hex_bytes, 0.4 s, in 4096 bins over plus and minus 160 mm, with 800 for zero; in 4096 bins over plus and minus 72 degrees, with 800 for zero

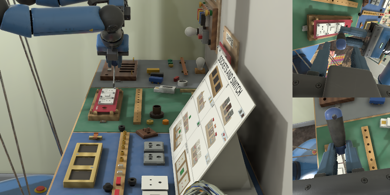R -100 381 1404, -1 75 67, 100 1 0, 20. L -98 315 1480, 0 70 -71, 0 -71 -70, 44. Base. Camera 510, 0 34 94, 100 -1 0

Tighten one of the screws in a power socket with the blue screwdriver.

800800800800800800EB080080080080080080088A7FF8047FF
